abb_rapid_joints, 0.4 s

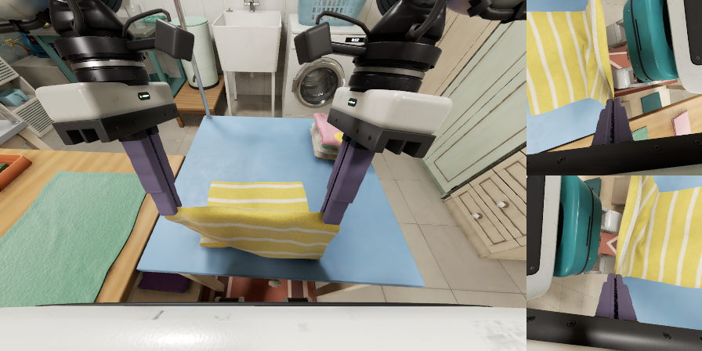R joints 121 38 -99 116 -39 88 -13, 262 -102 987, -40 12 -91, 91 -1 -41, 2. L joints 117 44 -96 115 -43 96 -20, 276 145 987, -41 -9 -91, -91 6 40, 2. Torso joints 266. Base. Head 0 52. Camera 145 0 1228, 61 0 -79, 0 -100 0
T_ROB_R: MoveAbsJ [120.6,38.5,-99.4,115.7,-39.3,88.3,-13.2], vmax, fine, tool0;
T_ROB_R: g_MoveTo 2.3;
T_ROB_L: MoveAbsJ [116.9,44.1,-96.2,114.6,-42.7,96.4,-20.2], vmax, fine, tool0;
T_ROB_L: g_MoveTo 2.3;
Set_torso [266.5];
Set_base [0.0,0.0,0.0];
Set_head [0.1,52.1];

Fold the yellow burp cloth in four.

T_ROB_R: MoveAbsJ [121.8,39.0,-99.8,116.9,-35.9,88.5,-12.6], vmax, fine, tool0;
T_ROB_R: g_MoveTo 0.0;
T_ROB_L: MoveAbsJ [117.1,44.0,-95.7,115.7,-39.2,97.1,-18.5], vmax, fine, tool0;
T_ROB_L: g_MoveTo 0.0;
